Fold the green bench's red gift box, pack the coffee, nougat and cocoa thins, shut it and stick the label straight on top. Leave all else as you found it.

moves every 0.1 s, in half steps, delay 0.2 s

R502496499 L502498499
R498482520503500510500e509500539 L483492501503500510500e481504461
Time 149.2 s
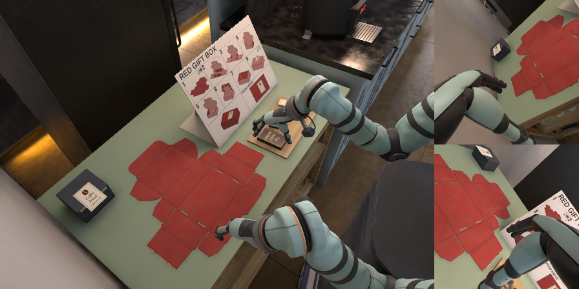C551 R527669393500600500407500538081t513490603i518589604m503590605e607669381 L502661314500600500593500462080t513510603i518411604m503410605e570669286

R495460551512500527500e527494602 L454484507512500527500e453506406
R494448568515500537500e540488620 L438480513515500537500e440498378
R495446572513500538500e541484596 L435482512516500538500e446488384
R495458554510500528500 L453486505513502528500e467488426
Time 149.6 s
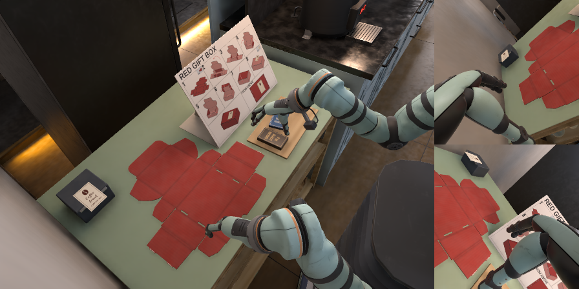C551 R525664401487599506408486538081t513490603i518589604m503590605e610668391 L495659316487599505592514463080t513510603i518411604m503410605e565669276

R498478523506498513500 L480492501e490494469
L497496500504500505500e500498490
hold
hold
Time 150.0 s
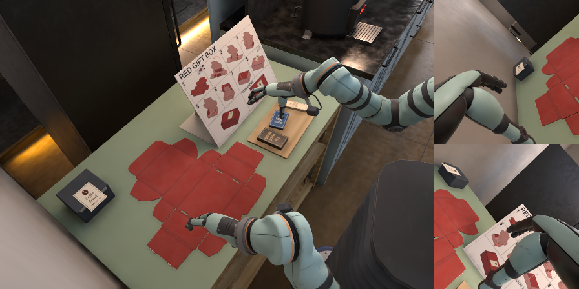C551 R524657410471595512412469535081t513490603i518589604m503590605e616666405 L486657317472595511588530464080t513510603i518411604m503410605e558667261

hold
hold
R504496499 L503496500
hold
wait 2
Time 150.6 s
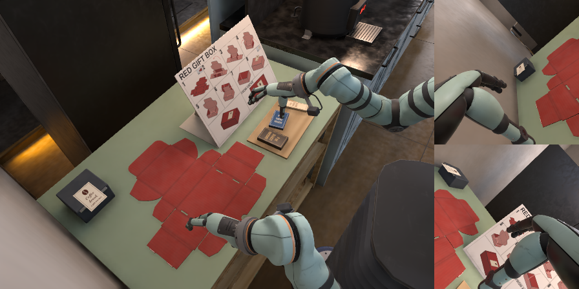C551 R524657410471595512412469535081t513490603i518589604m503590605e616666405 L486657317471595512588531464080t513510603i518411604m503410605e558667260

R502502499e497508490 L502502499e504508507
R502516499e494526477 L502514499e511524519
R502530499e490544469 L502530499e513542528
R500542500e490554469 L502544499499500498500e514552530
R500552500500502500500e496556470 L500552500e516554526
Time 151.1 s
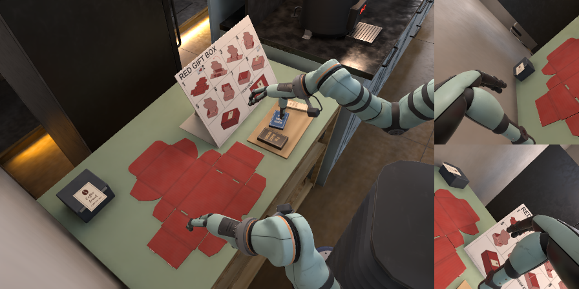C551 R524658410471595512412469535081t513490603i518589604m503590605e616668402 L486658317471595512588531464080t513510603i518411604m503410605e559670262

R502548499e495552473 L500548500e515550521
R502538499500500500500e491548479 L503538500e508548519
R503534500e488548482 L503532497e504546520
R503536500e488548482 L502534499e505548522
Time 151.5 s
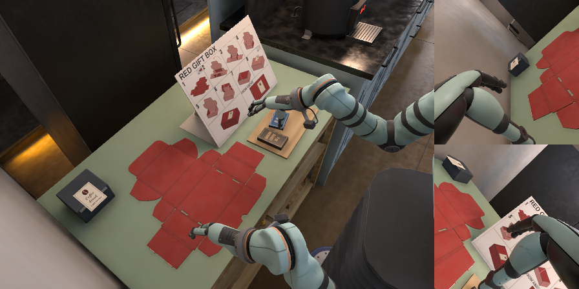C551 R524670410472595512412469536081t513490603i518589604m503590605e615680396 L486670318472595511588530464080t513510603i518411604m503410605e563681267

R502536499e488548479 L503538500e506548523
R502536499e487550475 L502538499e508548525
R502530499e481548471 L502530499e506546532
R502518499e473544470 L503518500501500502500e502542540
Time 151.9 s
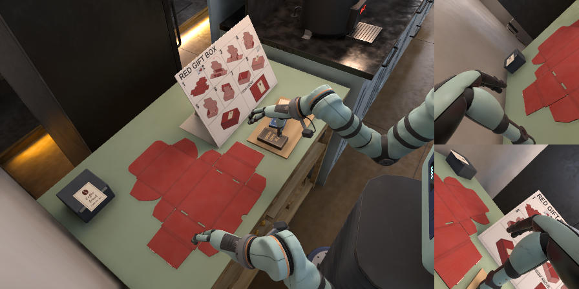C551 R524679410472595511412470536081t513490603i518589604m503590605e613691391 L486679317472595511588530464080t513510603i518411604m503410605e564692272

R502504499501500502500e479526471 L503504500e502524534
Le502504519
L503494497
hold
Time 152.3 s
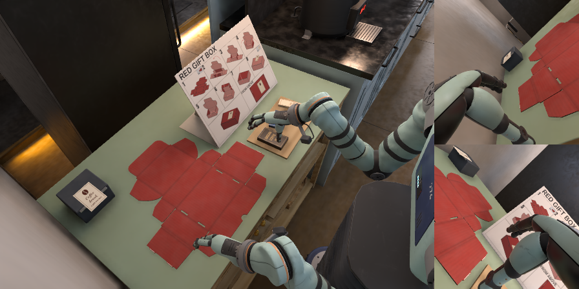C551 R524684410471595511412469536081t513490603i518589604m503590605e608700385 L486684318472595512588531464080t513510603i518411604m503410605e565700280

hold
B500501499
B500507491
R502498499 B501520475
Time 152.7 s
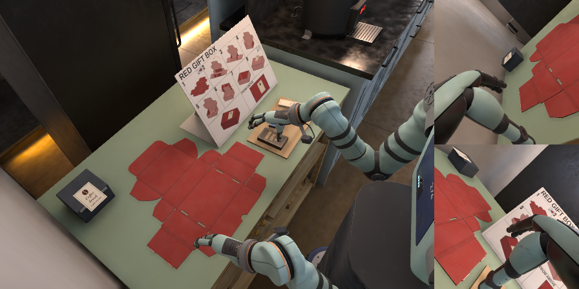C551 R524683410471595512412469536081t513490603i518589604m503590605e608700384 L486683317471595512588531464080t513510603i518411604m503410605e566700280

B502533458
B503542447
B504546442
B504544445
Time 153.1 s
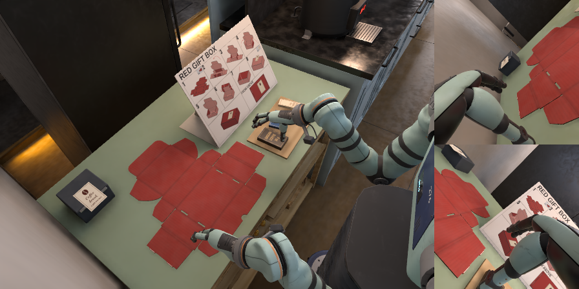C551 R527684411471595513414469541081t513490603i518589604m503590605e609700377 L484683320472595513586531459080t513510603i518411604m503410605e559700276

B502536454
B501524469
hold
hold
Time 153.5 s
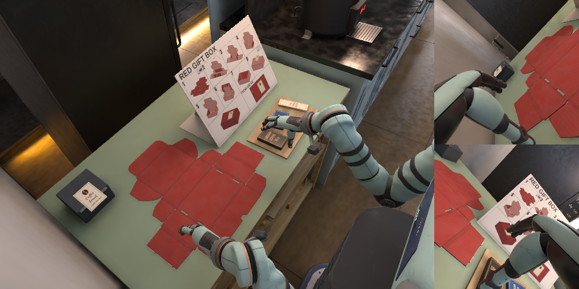C551 R533683405475595518422469554081t513490603i518589604m503590605e610700362 L476684323475595518578531446080t513510603i518411604m503410605e544700270

R502500506499498498500 B500500500
R482502510491492486500t500505501i500495501m500495500e469488538
R460508515484486474500e451474572
R453530521483484473500i500495501m500495500e467472582
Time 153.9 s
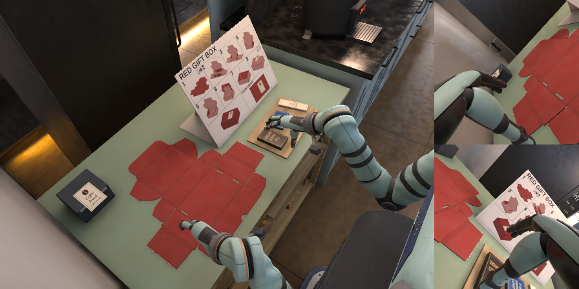C551 R535684406475595518424469557081t513490603i518589604m503590605e610700360 L476683326475595518576531442080t513510603i518411604m503410605e542700269

R458554524484486477500t500505500i500496500m500495500e494474580
R474570519488490482500t500505501i500497501m500499500e513482562
R488572510491492486500t500515501i500491501m500496500e517490533
R497544503494496492500t500503500i500499500m500499500
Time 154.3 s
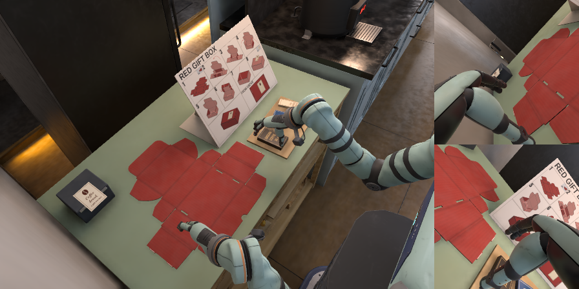C551 R527690409491599506415489551077t513495604i518584605m503584605e604694376 L475684325476595519576531443080t513510603i518411604m503410605e542700269

R500512497t500510500i500494500m500495500
Rt500493499i500504499m500499500 L500498497
R500498497
R502502499
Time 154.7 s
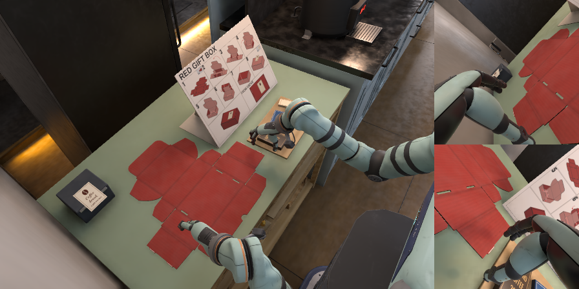C551 R525702411500600500412501548063t513504605i518578606m503581605e606693380 L475684326475595519576531443080t513510603i518411604m503410605e542700269

R500520500501498502500m500501500
R500540500t500499500
R501542502
R504534505
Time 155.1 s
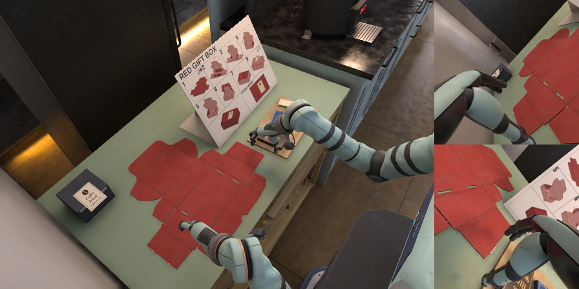C551 R524704411500600500412500547070t513498604i518581605m503580605e607694380 L475684326475595519576531443080t513510603i518411604m503410605e542700269

R508518509
R513504515
R526502531
R537502547i499498500
